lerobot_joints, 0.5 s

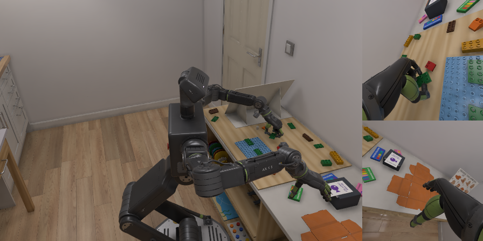R joints -2 117 9 112 100 -53 30, 446 -386 269, 0 0 -100, 100 0 0, 96, tips 15 -12 123, 21 106 124, 4 106 125, -13 107 122, -28 104 102. L joints 66 62 -71 96 81 -52 -4, 528 283 63, 0 1 -100, -82 57 1, 16, tips 17 -25 106, 17 -68 107, 6 -45 63, -10 -42 57, -22 -41 51. Torso joints 331. Base. Camera -6 -1194 1118, 0 85 -52, 100 -3 -5
{"right_j1.pos": -2.0, "right_j2.pos": 116.9, "right_j3.pos": 9.1, "right_j4.pos": 111.6, "right_j5.pos": 100.2, "right_j6.pos": -52.8, "right_j7.pos": 29.6, "right_grip.pos": 100, "right_thumb_x.pos": 15.0, "right_thumb_y.pos": -12.0, "right_thumb_z.pos": 123.1, "right_index_x.pos": 21.1, "right_index_y.pos": 105.6, "right_index_z.pos": 124.2, "right_middle_x.pos": 4.0, "right_middle_y.pos": 106.3, "right_middle_z.pos": 125.3, "right_ring_x.pos": -12.5, "right_ring_y.pos": 106.7, "right_ring_z.pos": 121.6, "right_little_x.pos": -28.1, "right_little_y.pos": 104.3, "right_little_z.pos": 102.2, "left_j1.pos": 66.0, "left_j2.pos": 62.5, "left_j3.pos": -70.7, "left_j4.pos": 96.2, "left_j5.pos": 80.7, "left_j6.pos": -52.3, "left_j7.pos": -3.6, "left_grip.pos": 16, "left_thumb_x.pos": 17.4, "left_thumb_y.pos": -25.3, "left_thumb_z.pos": 106.5, "left_index_x.pos": 17.3, "left_index_y.pos": -67.6, "left_index_z.pos": 107.2, "left_middle_x.pos": 6.5, "left_middle_y.pos": -44.6, "left_middle_z.pos": 62.9, "left_ring_x.pos": -10.3, "left_ring_y.pos": -41.7, "left_ring_z.pos": 56.6, "left_little_x.pos": -21.7, "left_little_y.pos": -41.4, "left_little_z.pos": 51.2, "t1.pos": 331.2, "forward.pos": 0.0, "left.pos": 0.0, "turn_left.pos": 0.0}

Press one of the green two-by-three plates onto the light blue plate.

{"right_j1.pos": -2.3, "right_j2.pos": 116.9, "right_j3.pos": 9.1, "right_j4.pos": 111.6, "right_j5.pos": 99.9, "right_j6.pos": -52.5, "right_j7.pos": 29.8, "right_grip.pos": 100, "right_thumb_x.pos": 14.9, "right_thumb_y.pos": -12.0, "right_thumb_z.pos": 123.1, "right_index_x.pos": 21.1, "right_index_y.pos": 105.6, "right_index_z.pos": 124.2, "right_middle_x.pos": 3.9, "right_middle_y.pos": 106.3, "right_middle_z.pos": 125.3, "right_ring_x.pos": -12.6, "right_ring_y.pos": 106.7, "right_ring_z.pos": 121.6, "right_little_x.pos": -28.2, "right_little_y.pos": 104.3, "right_little_z.pos": 102.2, "left_j1.pos": 58.2, "left_j2.pos": 78.8, "left_j3.pos": -69.8, "left_j4.pos": 114.1, "left_j5.pos": 103.8, "left_j6.pos": -53.2, "left_j7.pos": -42.3, "left_grip.pos": 1, "left_thumb_x.pos": 17.8, "left_thumb_y.pos": -30.5, "left_thumb_z.pos": 104.1, "left_index_x.pos": 18.3, "left_index_y.pos": -61.2, "left_index_z.pos": 104.9, "left_middle_x.pos": 6.5, "left_middle_y.pos": -44.7, "left_middle_z.pos": 62.9, "left_ring_x.pos": -10.5, "left_ring_y.pos": -41.9, "left_ring_z.pos": 56.4, "left_little_x.pos": -21.1, "left_little_y.pos": -40.6, "left_little_z.pos": 51.7, "t1.pos": 332.9, "forward.pos": 0.0, "left.pos": 0.0, "turn_left.pos": 0.0}
